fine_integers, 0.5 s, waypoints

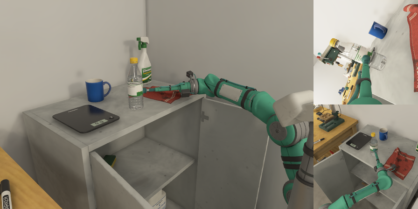R 523 494 496, -7 100 -3, 56 1 -83, 0. Camera -422 500 790, 93 -7 -35, -7 -100 0
52318,49428,49579,-15272,-5309,-4101,0

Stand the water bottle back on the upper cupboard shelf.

47561,47384,52523,-15010,-6005,-3436,0
